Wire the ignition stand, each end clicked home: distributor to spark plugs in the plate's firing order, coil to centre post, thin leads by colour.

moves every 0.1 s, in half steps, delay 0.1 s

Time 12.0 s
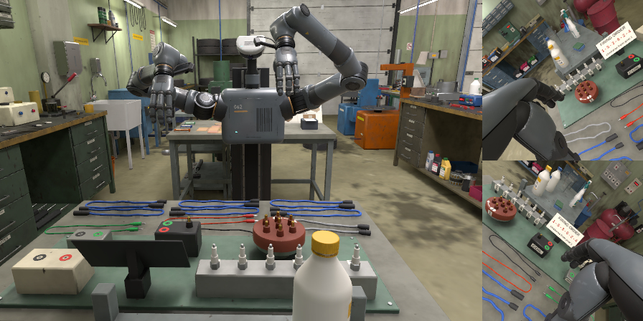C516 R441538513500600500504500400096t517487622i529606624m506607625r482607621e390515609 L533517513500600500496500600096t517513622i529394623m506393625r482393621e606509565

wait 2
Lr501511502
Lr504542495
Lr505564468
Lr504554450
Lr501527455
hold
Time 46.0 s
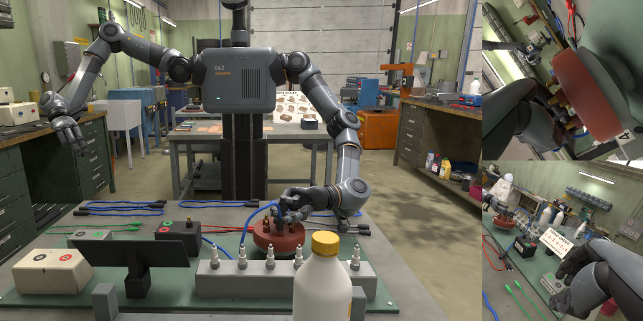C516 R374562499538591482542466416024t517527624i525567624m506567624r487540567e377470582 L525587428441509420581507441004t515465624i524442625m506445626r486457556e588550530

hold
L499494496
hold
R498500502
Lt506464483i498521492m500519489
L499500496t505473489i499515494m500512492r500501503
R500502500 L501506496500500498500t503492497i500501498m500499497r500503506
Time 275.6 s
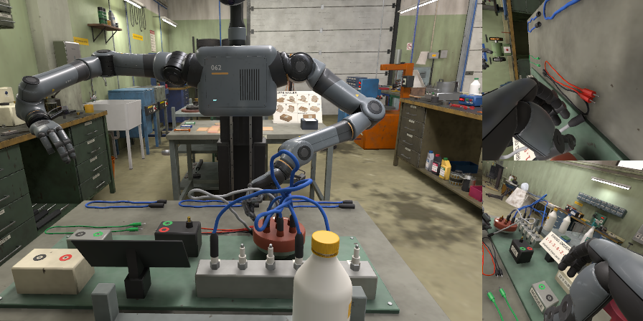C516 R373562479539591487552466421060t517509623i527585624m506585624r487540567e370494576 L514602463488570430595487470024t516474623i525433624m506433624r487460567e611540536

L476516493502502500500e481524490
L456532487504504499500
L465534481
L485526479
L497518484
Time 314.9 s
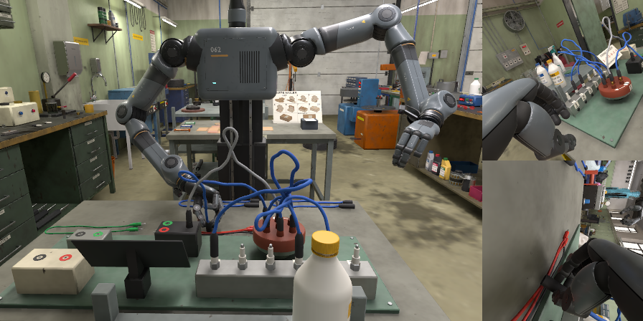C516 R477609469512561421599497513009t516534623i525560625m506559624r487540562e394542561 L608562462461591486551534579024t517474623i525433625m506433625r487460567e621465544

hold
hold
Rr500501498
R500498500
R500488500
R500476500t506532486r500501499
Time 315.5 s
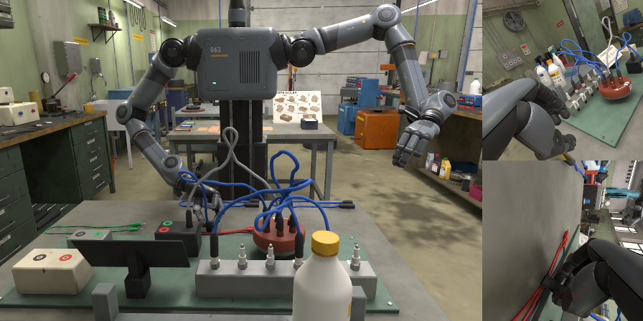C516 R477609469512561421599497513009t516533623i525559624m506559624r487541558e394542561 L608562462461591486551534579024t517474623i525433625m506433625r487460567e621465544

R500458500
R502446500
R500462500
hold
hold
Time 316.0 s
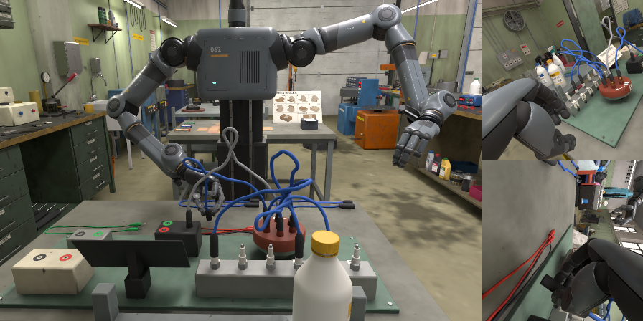C516 R477599469512561421599497512009t517533623i525559624m506559624r487542557e388535557 L608562462461591486551534579024t517474623i525433625m506433625r487460567e621465544

hold
R501476496497496496500
R500452490496492493500
R498440480491486486500
R499438467488482480500
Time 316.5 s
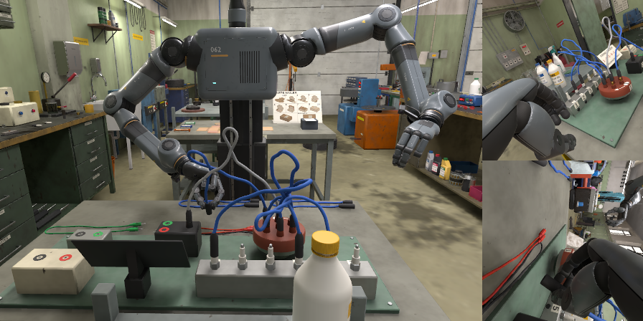C516 R477593468517558421598493517009t517533623i525559624m506559624r487542557e386533556 L608562462461591486551534579024t517474623i525433625m506433625r487460567e621465544

R504440452484482481500
R515442436480484484500
R530454426481490488500
R543464422480496492500
R551472422481502496500
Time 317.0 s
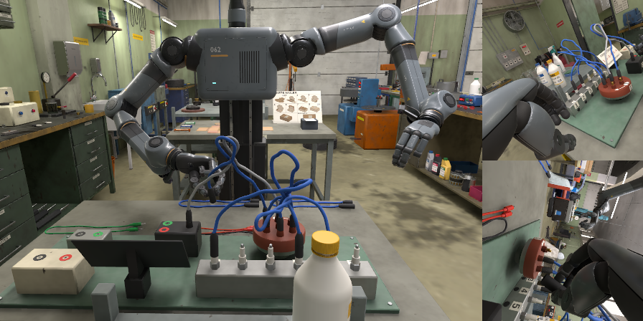C516 R482578452536541416593483532009t517533623i525559624m506558624r487542557e389536550 L607562462461591486551534579024t517474623i525433625m506433625r487460567e621465544

R556476425484504499500
R560482426484504501500
R562486426484506503500t504532485m500486493r500501499
R564488425484508503500
R564490425484510503500
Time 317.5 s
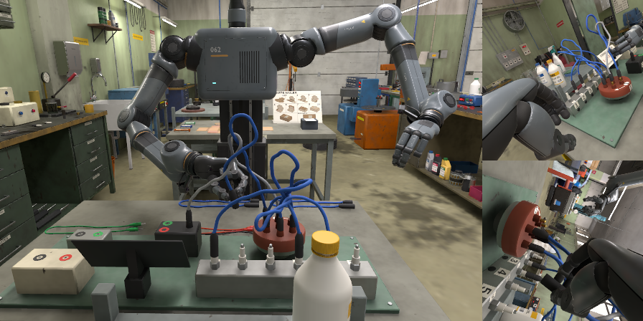C516 R498572431533527410595489531009t518533623i525560624m506558623r486543557e405544535 L608562462461591486551534579024t517474623i525433625m506433625r487460567e621465544

R562496426483510506500
R560500424481512508500t503534484i498481493m500485493
R553508421479516508500
R546518425479518508500
R535524442483514508500t503534484i498480492m500484492
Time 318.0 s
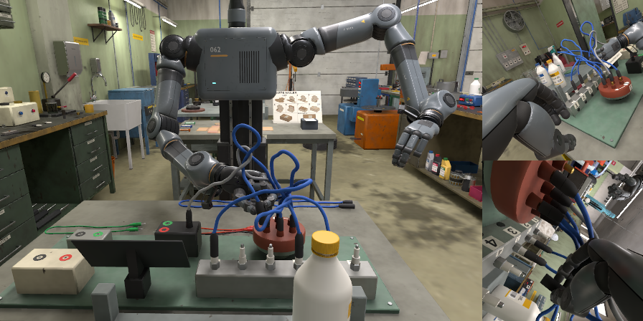C516 R513572410521511403598498521009t519533623i525560625m506557623r486543556e433550526 L607562462461591486551534579024t517474623i525433625m506433625r487460567e621465544

R522522459491510504500
R510514478
hold
R499500494
hold
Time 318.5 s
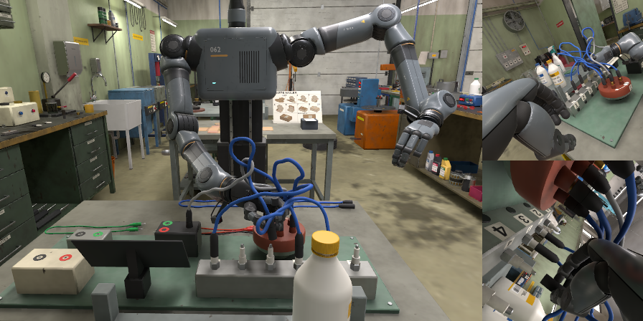C516 R517575403517504401599501517008t519533623i525560625m506557623r486543556e450548523 L607562462461591486551534579024t517474623i525433625m506433625r487460567e621465544

hold
hold
hold
hold
hold
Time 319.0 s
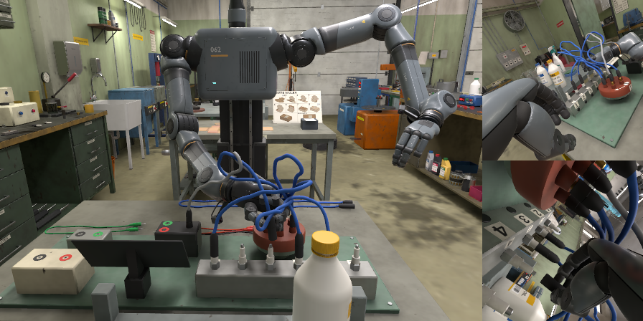C516 R517575403516504401599502517008t518533623i525560625m506557624r486543556e450548522 L608562462461591486551534579024t517474623i525433625m506433625r487460567e621465544

R499504496504502507500
R499508496505504513500
R499510496505504515500
R497510496505504515500
R498510498504502509500
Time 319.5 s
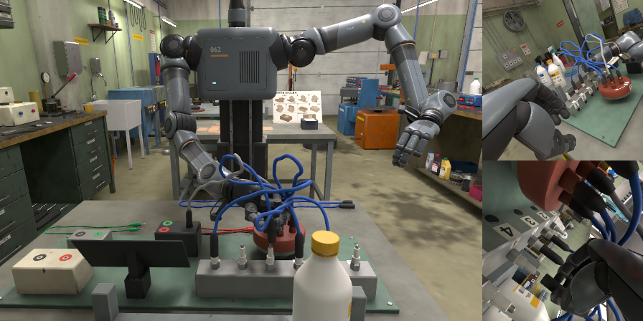C516 R517577402515508401598510516008t518533623i525560625m506557624r486543556e448547521 L608562462461591486551534579024t517474623i525433625m506433625r487460567e621465544

R498512498503502504500
R496520499
R496524499
R496520501
R498508500500502502500
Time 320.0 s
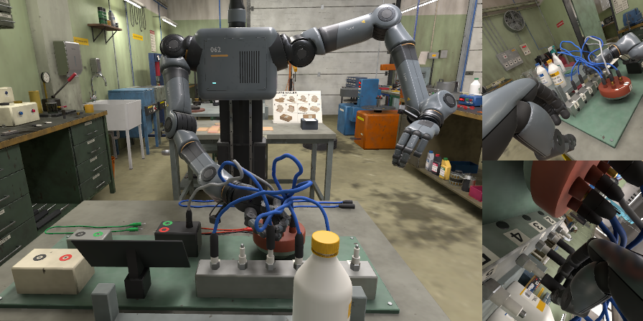C516 R517581402515510402598512516009t518533623i525560625m506557624r486543556e449547520 L608562462461591486550534579024t517474623i525433625m506433625r487460567e621465544

hold
hold
hold
R496514499e495498495
R494526499502502502500e501496494
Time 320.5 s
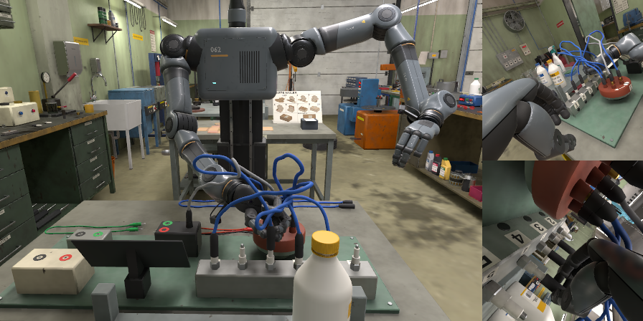C516 R517581402514510401598512515009t517533623i525560625m506557624r486543556e449547521 L608562462461591486550534579024t517474623i525433625m506433625r487460567e621465544

R493532497e507496494
R493532495502502502500e511496494
R491534496505502503500e509496494
R489538496
R489532494
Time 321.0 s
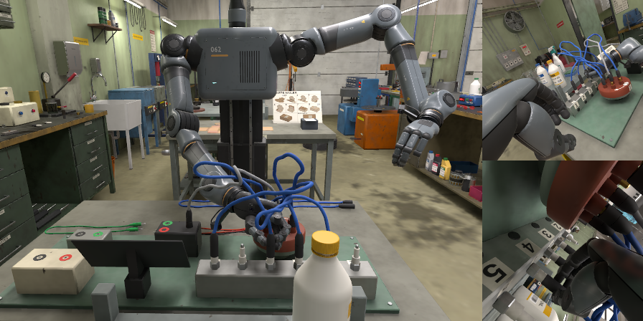C516 R517586403514510401598512515009t516533623i525560625m506557624r486543556e451546519 L608561463461591486550534579024t517474623i525433625m506433625r487460567e621465544

R489532494
hold
hold
R489522494505502503500
R491514496
R495508495502500502500
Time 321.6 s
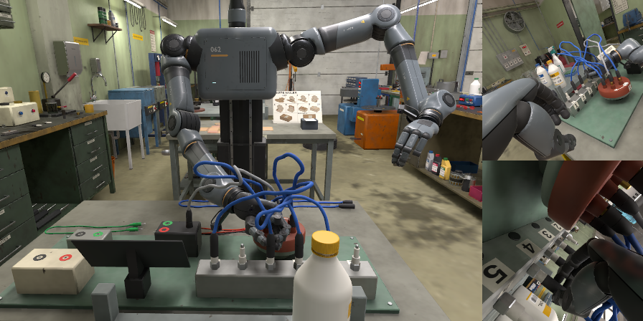C516 R517586403514509401598512515009t516533623i525559625m506557624r486543556e451546519 L608561463461591486551534579024t517474623i525433625m506433625r487460567e621465544

R497500496500500500500e487500497
R497496496
R499496496500500500500
R499496496
hold
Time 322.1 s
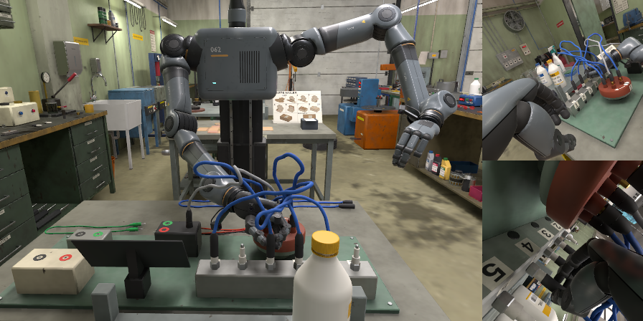C516 R517585403514510401598512515008t517533623i525560625m506557624r486543556e449546520 L608562462461591486551534579024t517474623i525433625m506433625r487460567e621465544

Rt503535483i498479491m500483491
hold
Rt502527489i499484494m500487494
R497504496t500510497i500495498m500495498
R495510497502500502500t500499500i500501500m500501500
R495506495502500502500t500499500i500501500m500501500
R493500497500500500500t501499500i500502500m500502500e485500497
R493496508t501498500i500502500m500502500
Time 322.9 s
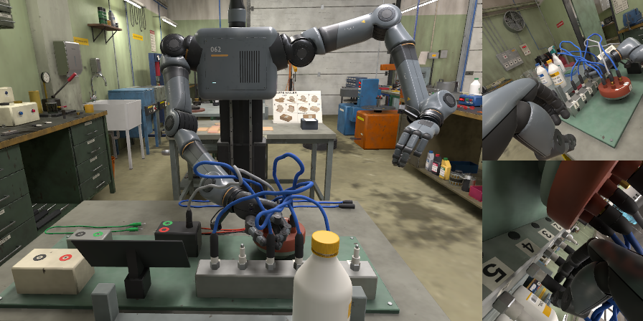C516 R517586403514510401598513515012t517531623i525561625m506559624r486543556e449546519 L608562462461591486551534579024t517474623i525433625m506433625r487460567e621465544

R492486518t500495500i501506500m500506500r500499502
R488456523i501505499m500507500r500499505
R483424524t499498500i500503499m500505500r500499505
R483408524m500502500r500499505
R484416522i500499500r500499505
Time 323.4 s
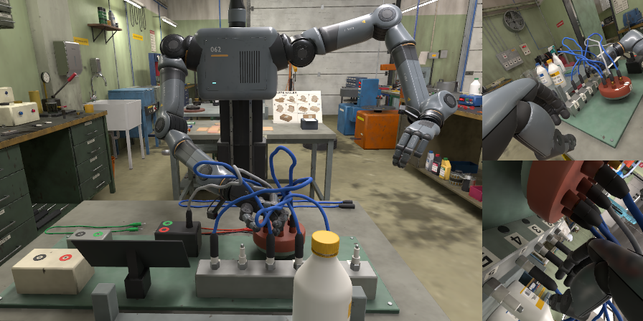C516 R514577407514510401598513515023t517527623i525567625m506566625r487542560e438548523 L608562462461591486551534579024t517474623i525433625m506433625r487460567e621465544

R490448512r500499505
Rr500499504
hold
hold
R500498502
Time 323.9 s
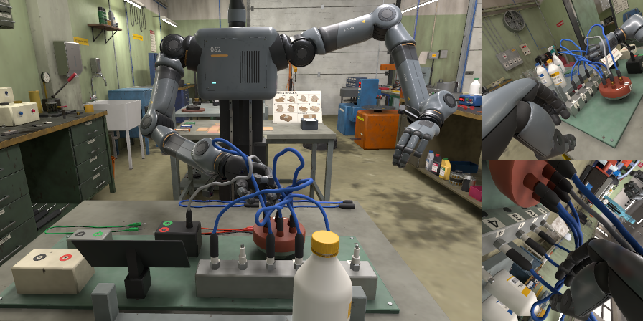C516 R512566410514510401598512515022t517527623i525566625m506566625r487540567e428547522 L608562462461591486550534579024t517474623i525433625m506433625r487460567e621465544

hold
hold
R486510523t500501500i500499500m500499500 L499490506500508500500t500499500i500502500m500502500
R473522548t500503499i500498499m500498499r500500499 L496480511502518498500t500497500
R461530569t500501500i500499500m500499500r500500501 L488482513501528496500t500499500
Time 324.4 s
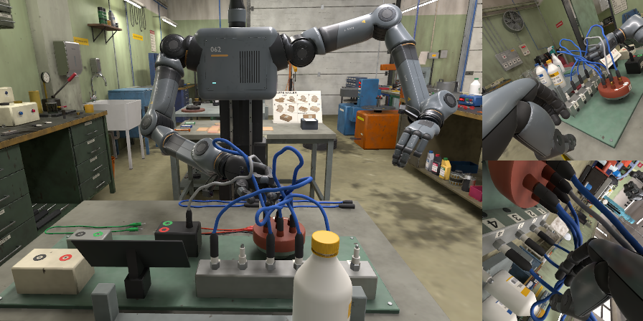C516 R511566411514509401598512515022t517527623i525566625m506566625r487540567e427548524 L608561462461591487552534578024t517474623i525433625m506433625r487460567e621465544

R458532580500498500500r500500501 L481490514501534496500t500495499i500502499m500502499
R456532583502496502500r500500501 L473498518503536495500t500500501i500499500m500501500
R460530584507496503500 L469502519503536493500i500499500m500499500
R461526586511494502500r500500499 L460506523501538494500t500502501m500499501
R461522586515492503500 L452510524501538494500m500499500
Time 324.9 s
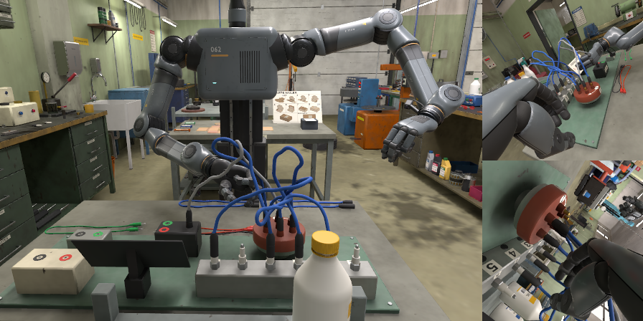C516 R500575432515513402598513517020t517528623i525565625m506565624r487540567e415551542 L602559467463593500575529560020t517471624i525434624m506435624r487460567e622469544

R458518584519488504500 L446516526501536494500
R458514582524486505500 L441520529501536496500
R455512579526484507500 L435522532499538496500
R451508578526482507500 L431524533499538494500
R444506573526480509500 L429524533499536494500
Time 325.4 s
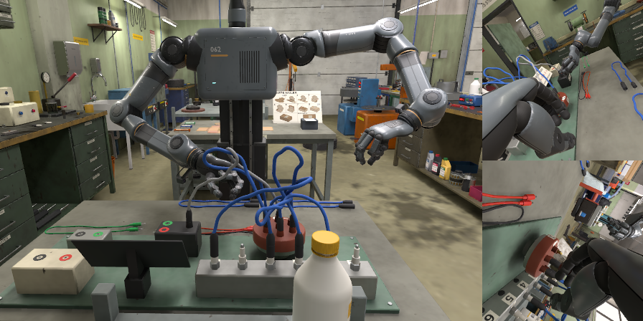C516 R489580456525532409595513530020t517528623i525565625m506565624r487540567e391537548 L588564475471595512592525530021t517472624i525434624m506434624r487460567e624476544

R436504566526478509500 L430524535499536494500
R423502553522476510500 L430526535497536495500
R415500542519474510500 L430526535497538495500
R409498533516474509500 L430526535497538495500
R406496528514474507500 L430526535497536496500
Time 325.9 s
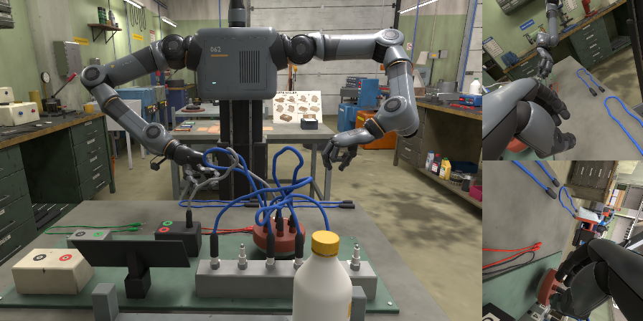C516 R471582474539553424585512551020t517528623i525565625m506565624r487540567e373506542 L569571485482597518598519496021t517472624i525434624m506434624r487460567e624485540

R403498524514472507500 L430526535497536496500
R406498522512472508500 L430524535497536495500
R424498516509478506500 L430524535495536495500
R443498510507484505500 L428524537495538497500
R468500503 L430526537495538497500
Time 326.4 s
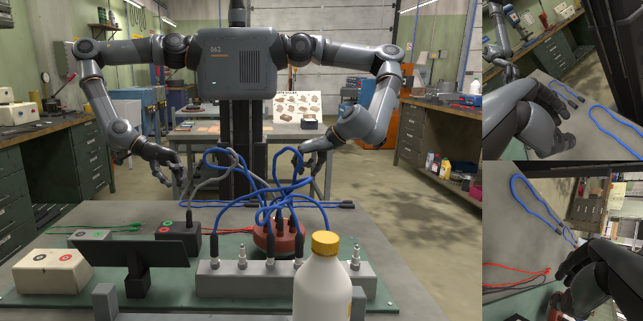C516 R448582482551563441570510571020t517528623i525565625m506565624r487540567e370487542 L550579494493598519592514462021t517472624i525434624m506434624r487460567e621498533

L430526537495536497500
L432526537495536497500
L432524537494536499500
L432524535494536499500
L434526534494538499500
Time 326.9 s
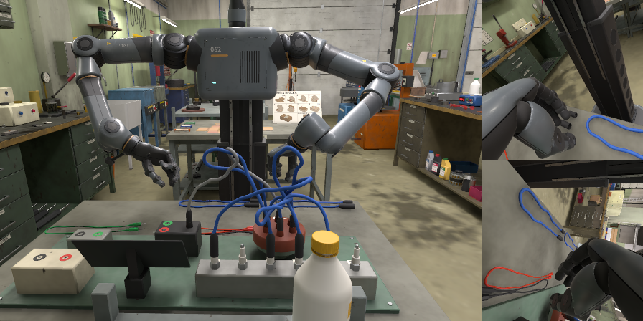C516 R444582483552565444567509573020t517528623i525565625m506565624r487540567e370485542 L532586504502599516573510433021t517472624i525434624m506434624r487460567e613512522

L441526533494538499500
L447524529494536499500
L454526526494536499500
L460526523494536499500
L465526520494536501500
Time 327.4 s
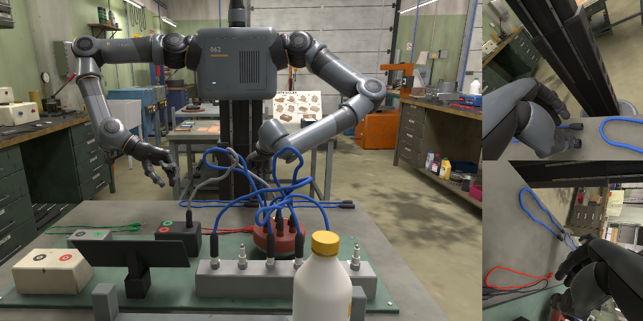C516 R444582483552565444567509573020t517528623i525565625m506565624r487540567e370485542 L517593512507599508546504411021t517472624i525434624m506434624r487460567e599523510

L471526516494536501500
L478526513494536501500
L484526512494536501500
L489526508496528501500
L495524505498516500500
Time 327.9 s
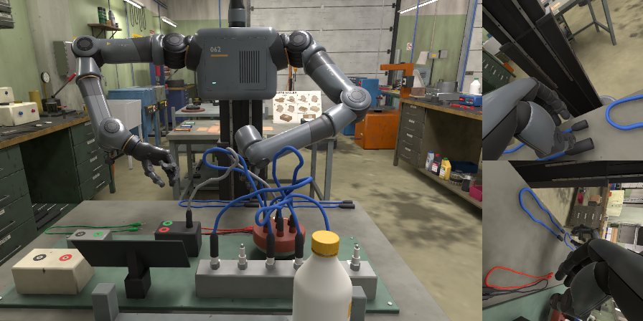C516 R444582483552565444567509573020t517528623i525565625m506565624r487540567e370485542 L509601516508600500513499401021t517472624i525434624m506434624r487460567e585529503

L498514500498508502500
L500504500
L500500500500500500500
hold
L501502504
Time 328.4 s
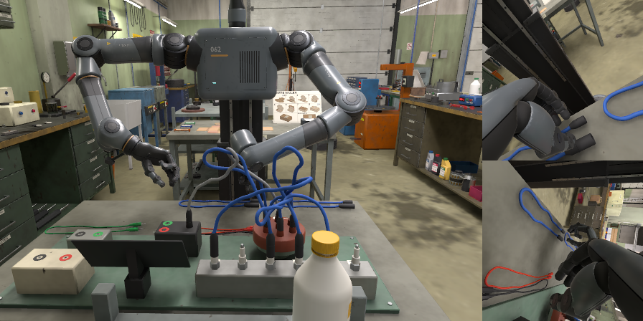C516 R444582483552565444567509573020t517528623i525565625m506565624r487540567e370486542 L509604517507600499505498400021t517472624i525434624m506434624r487460567e583530502

L502518518500502498500
L502538530501504494500
L501542524
L502536510
L502524502
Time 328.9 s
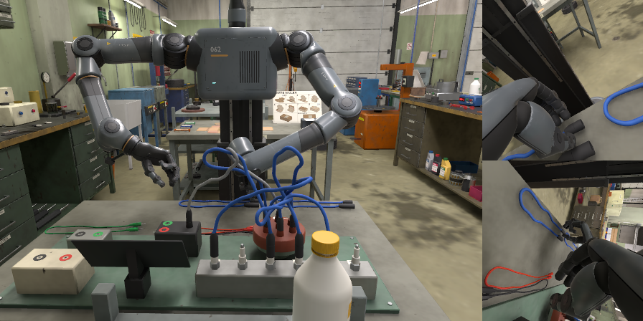C516 R444582483552565444567509573020t517528623i525565625m506565624r487540567e370486542 L509611521510599499503499400021t517472624i525434624m506434624r487460567e580533504

L502516500
L502508500
hold
hold
R500500500 Lm500499501
Lt500496499i500502500m500501501
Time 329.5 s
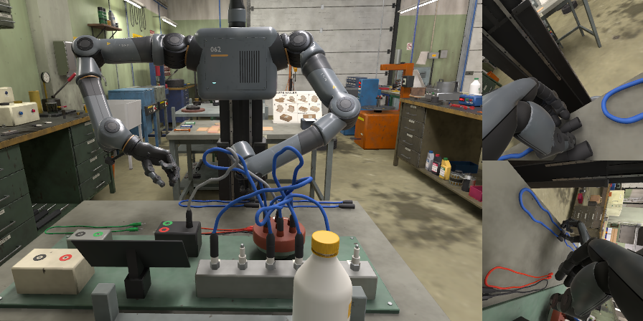C516 R444582483552565444567509573020t517528623i525565625m506565624r487540567e370486542 L509614521510600499503499400021t517472624i525434624m506435624r487460567e580534505

Lt500494499i500504500m500503501
L502502498t500494500
Li500504500m500503501
Lt500497500i500504500m500504500
L502504498t499500500i500504500m500504501
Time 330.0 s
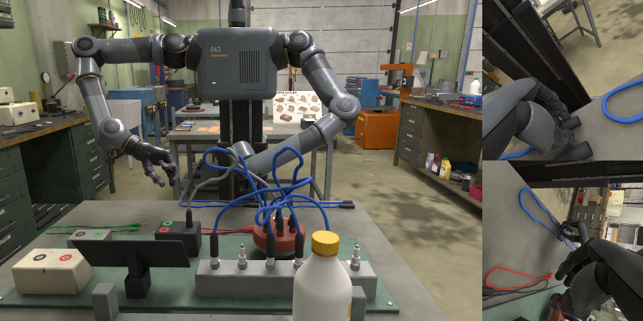C516 R444582483552565444567509573020t517528623i525565625m506565624r487540567e370485542 L509614521510600499503499400012t517467624i525438625m506438624r487460567e580534505

L502506498i500499500m500504501
Lm500504501
Lt500498500i500501500m500499501
Lt502485496i499508498m500504498r500500499
L501504496t503472489i499515495m500510495r500500497
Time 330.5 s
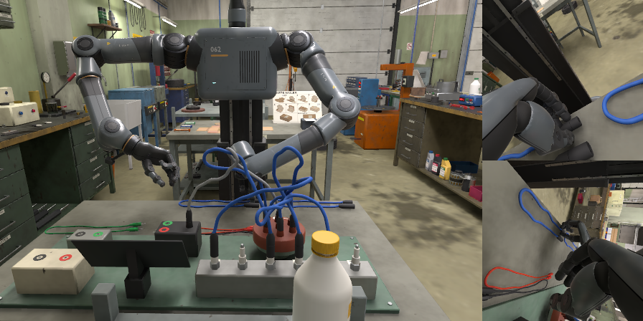C516 R444582483552565444567509573020t517528623i525565625m506565624r487540567e370485542 L509614522509600499503499400011t516468624i525439625m506442624r487460567e580534505

L502494498t505464482i498519492m500516492
L502480498r500500497
L502458500t505470485i499518493m500514493r500500497
L500446500t504477490i499514495m500511495r500500497
L500462500r500500497
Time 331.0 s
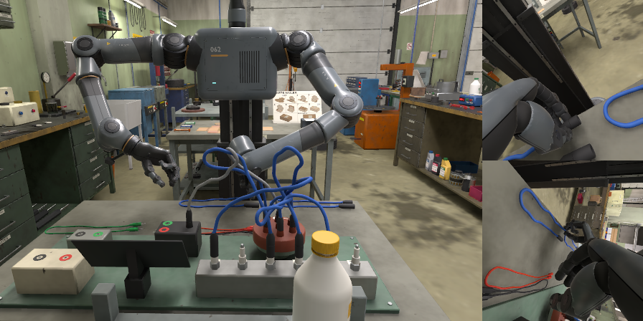C516 R444582483552565444567509573020t517528623i525565625m506565624r487540567e370485542 L509608521510600499503499400006t516463623i525439625m506442624r487460562e581532504

Li499515495r500500497
Lt504476490
Lr500499498
L500496500r500499498
L502482498499500506500
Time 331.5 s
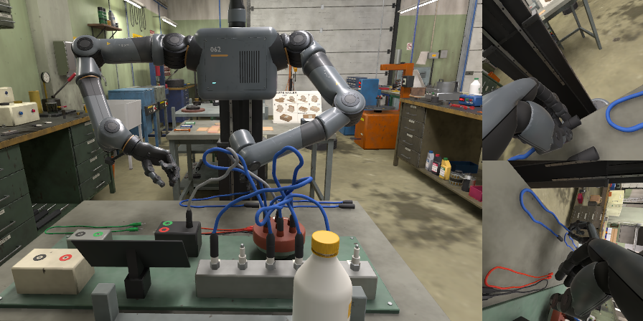C516 R444582483552565444567509573020t517528623i525565625m506565624r487540567e370485542 L509604521510600499503499400006t516463623i525439625m506442624r487459558e582531503

L505466493499498513500
L510464490499496523500r500499499
L514468487498494531500
L515472485499494535500
L516472480499494535500
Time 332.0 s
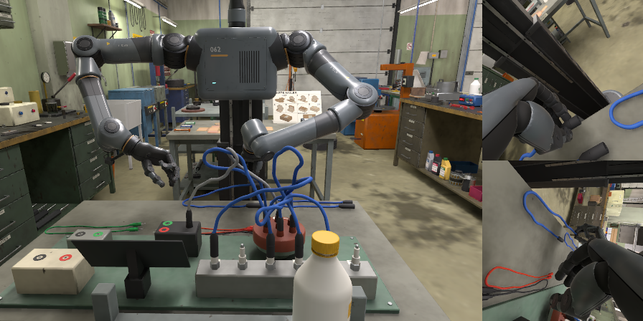C516 R444582483552565444567509573020t517528623i525565625m506565624r487540567e370485542 L511596519491600498507498400006t516463623i525439625m506442624r487458557e592526506

L518470478499492535500
L519470474497492535500
L520468469495492536500t504474489i499516494m500513494r500499500
L523466465495492536500t505471487i499518493m500514493
L526466460495492536500t505468485i498520492m500516492
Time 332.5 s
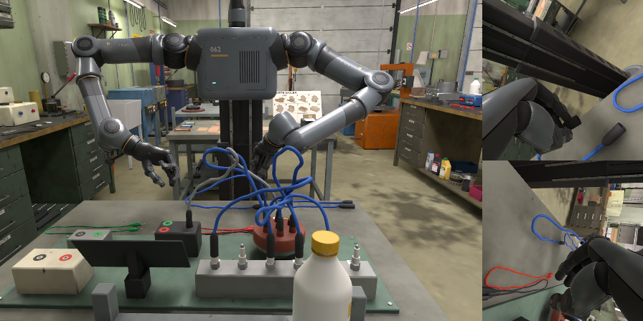C516 R444582483552565444567509573020t517528623i525565625m506565624r487540567e370485542 L515587511459591493514499401006t516463623i525439625m506442624r486457557e608517518

L527466455495492536500t506466483m500517491
L529468453493490534500
L531472451493490534500
L531476451493490534500
L533480450493488534500
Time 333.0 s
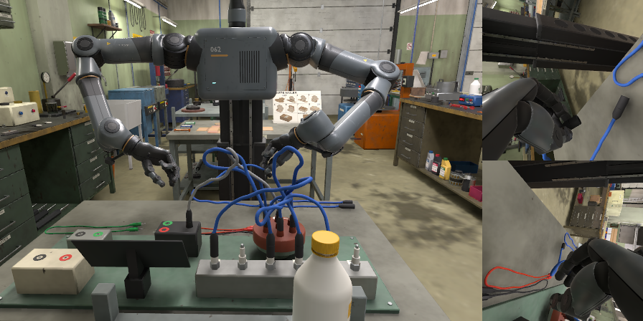C516 R444582483552565444567509573020t517528623i525565625m506565624r487540567e370485542 L522578498434573484523500403006t516463623i525440625m506442624r486457557e617509530

L534486448493486534500
L536490446490486533500
L536496446490486533500
L537504443490486533500
L539514441492486532500
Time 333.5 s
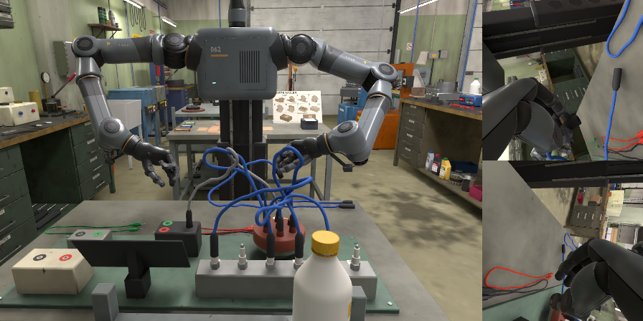C516 R444582483552565444567509573020t517528623i525565625m506565624r487540567e370485542 L531574483417548471534502406006t516463623i525440625m506442624r486457557e619511538

L541520440492484532500
L542522438490482531500
L544520436490482531500
L543510434490482531500
L541500434492484528500
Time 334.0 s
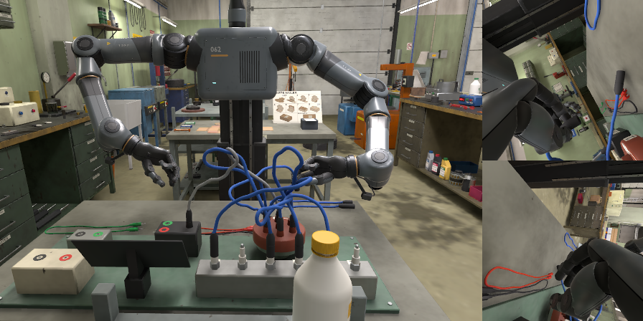C516 R444582483552565444567509573020t517528623i525565625m506565624r487540567e370485542 L542578466413520455547507412006t516463623i525440625m506442624r486457557e612524538

L535494442494488520500
L524490456496492511500
L512494477t505469485m500515492
Lt504476490i499516494m500512494r500500499
hold
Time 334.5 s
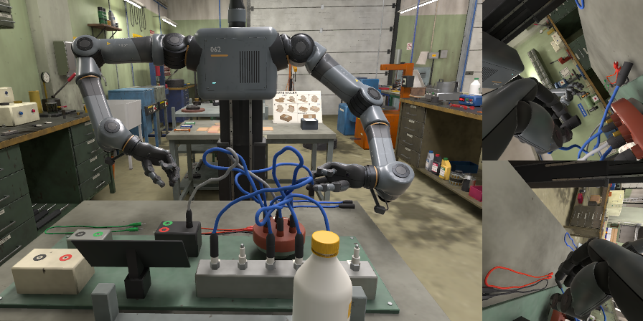C516 R444582483552565444567509573020t517528623i525565625m506565624r487540567e370485542 L549576454415506448552510415006t516463623i525440625m506442624r486457557e606530532

hold
L500498500
R500498502t500497500i500503500m500503500
R500482508502504500500
R503470516504512497500
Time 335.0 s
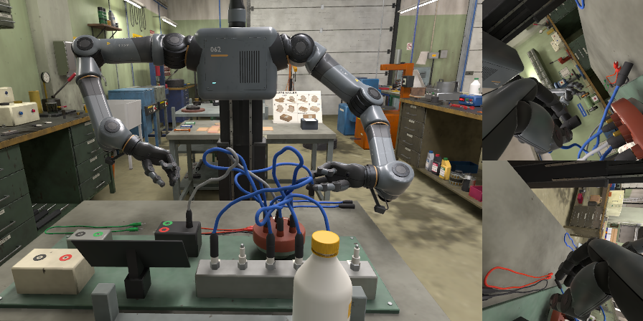C516 R444582483552565444568509573023t517527623i525566625m506567625r487540567e370485543 L549576454415507448553510416006t516464623i525440625m506442625r486457556e606530532

R526474515507520492500
R550488512508528488500
R574506503508530488500
R591522497508530490500
R598528492508528490500
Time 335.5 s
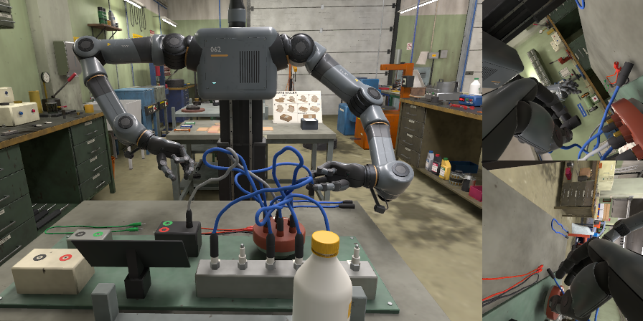C516 R456579485544565438582499557026t517525623i525568625m506568625r487540566e369486546 L549576454415507448553510415006t516464623i525440625m506442625r486457556e606530532

R600530491506526489500
R601532493504526489500
R601532495504526489500
R599532494504526489500
R598532490502526489500
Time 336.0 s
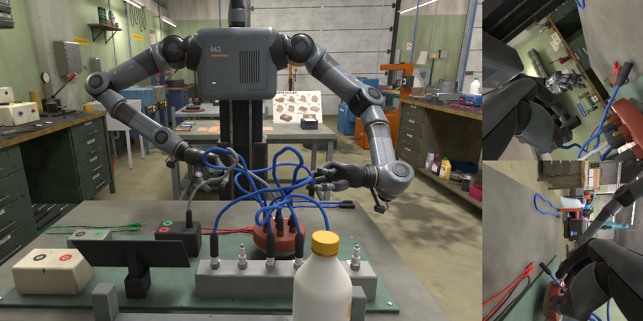C516 R483587483534565432593488535026t517525623i525568625m506568625r487540566e376515547 L549576454415507448553510416006t516464623i525440625m506442625r486457556e606530532

R600532489502528489500
R600532489501528487500 L500500500498500502500
R600536489501528487500
R595538486500530488500
R581540479499532486500 L500500500
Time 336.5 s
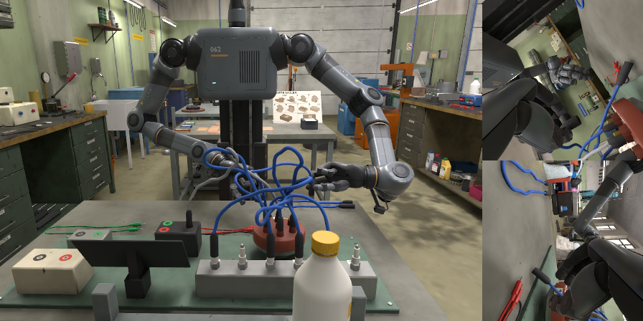C516 R509595479523563426597476511026t517525623i525568625m506568625r487540566e403548563 L549576454415506448553510415006t516464623i525440625m506442625r486457556e606530532

R566540474499532486500
R543536473500524490500
R522528477499516494500
R507516486
hold
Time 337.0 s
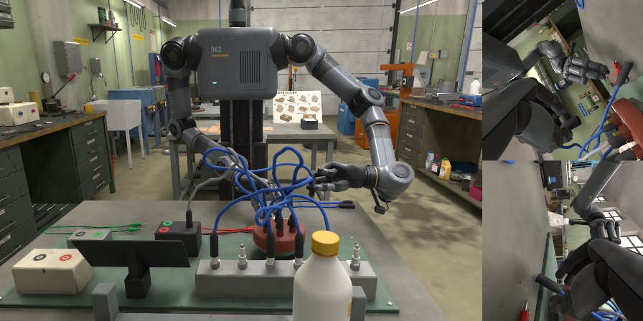C516 R522603472513561422594468490026t517525623i525568625m506568625r487540566e439557577 L550576454415506448552510415006t516464623i525440625m506442625r486457556e606530532

R500500500500500500500
hold
R504502497
R521506483
R539512471
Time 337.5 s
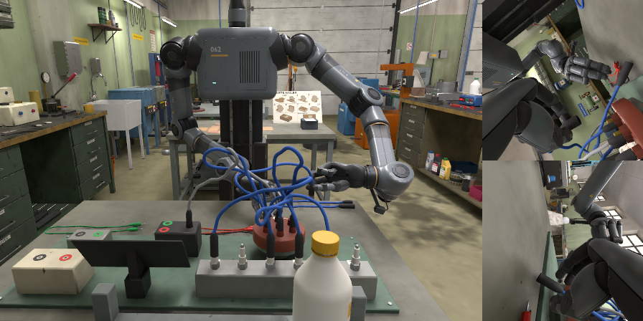C516 R522604471512561422594468490026t517525623i525568625m506568625r487540566e441557577 L549576454415506448552510415006t516464623i525440625m506442625r486457556e606530532

R532516467
R515520472
R502514481
R500508490
R499504496
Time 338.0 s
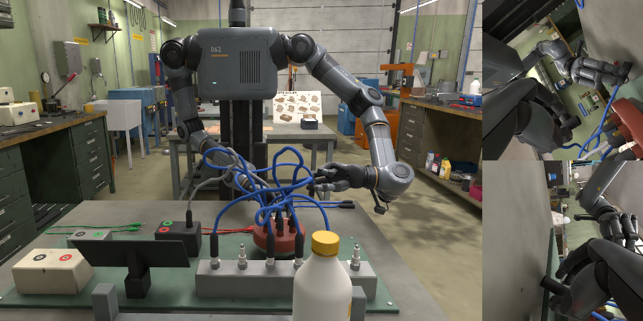C516 R528608464512561422594468490026t517525623i525568625m506568625r487540566e448558570 L549576454415506448553510415006t516464623i525440625m506442625r486457556e606530532

hold
R500500500
hold
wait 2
R498500500
hold
